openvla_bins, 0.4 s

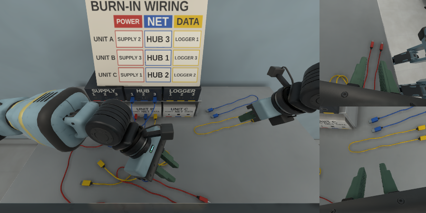R 289 34 438, -10 35 93, 96 -22 18, 28. L 31 170 351, 62 67 41, -34 70 -63, 25. Base. Head 0 48. Camera 545, 0 -67 -74

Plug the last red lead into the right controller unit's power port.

188 138 117 118 123 119 65 170 172 155 128 133 130 58 128 128 128 128 128
